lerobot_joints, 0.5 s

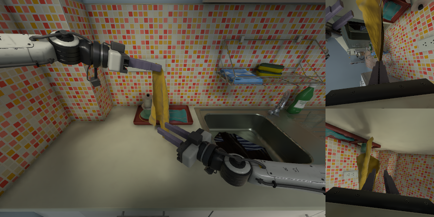R joints 65 51 -92 127 -25 -33 -87, 500 -5 162, 70 70 -12, -71 71 0, 30. L joints 125 41 -119 92 -8 25 120, 595 21 374, 42 -86 -30, 90 44 0, 2. Torso joints 405. Base. Head 0 34. Camera 158 0 492, 82 0 -57, 0 -100 0
{"right_j1.pos": 65.2, "right_j2.pos": 51.5, "right_j3.pos": -92.4, "right_j4.pos": 127.3, "right_j5.pos": -24.8, "right_j6.pos": -32.8, "right_j7.pos": -86.8, "right_grip.pos": 24, "left_j1.pos": 125.4, "left_j2.pos": 41.3, "left_j3.pos": -118.9, "left_j4.pos": 91.6, "left_j5.pos": -7.8, "left_j6.pos": 24.7, "left_j7.pos": 119.9, "left_grip.pos": 1, "t1.pos": 405.1, "forward.pos": 0.0, "left.pos": 0.0, "turn_left.pos": 0.0, "pan.pos": 0.0, "tilt.pos": 34.4}

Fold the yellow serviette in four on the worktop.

{"right_j1.pos": 66.1, "right_j2.pos": 44.7, "right_j3.pos": -92.2, "right_j4.pos": 120.5, "right_j5.pos": -23.3, "right_j6.pos": -32.5, "right_j7.pos": -87.1, "right_grip.pos": 21, "left_j1.pos": 125.5, "left_j2.pos": 41.3, "left_j3.pos": -118.9, "left_j4.pos": 91.7, "left_j5.pos": -7.8, "left_j6.pos": 24.6, "left_j7.pos": 119.9, "left_grip.pos": 2, "t1.pos": 405.1, "forward.pos": 0.0, "left.pos": -0.1, "turn_left.pos": 0.0, "pan.pos": 0.0, "tilt.pos": 34.5}
